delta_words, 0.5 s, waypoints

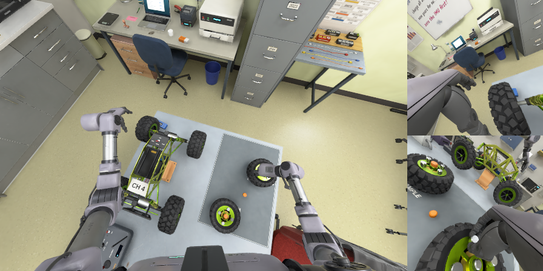R 363 914 82, 0 100 -1, -99 0 17, 10, tips 15 34 124, 21 58 126, 5 59 124, -12 41 57, -27 39 52. L -439 700 361, 0 100 0, 4 0 -100, 96, tips 15 12 123, 26 -105 124, 5 -106 125, -16 -106 122, -40 -102 103. Base. Camera 1773, 0 93 36, 100 0 0

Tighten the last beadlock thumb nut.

R left 2 down 2 cw 62 close 10t502516495i499492497m500493497r500501499l500501499 L right 0 tipaway 0 B500500500
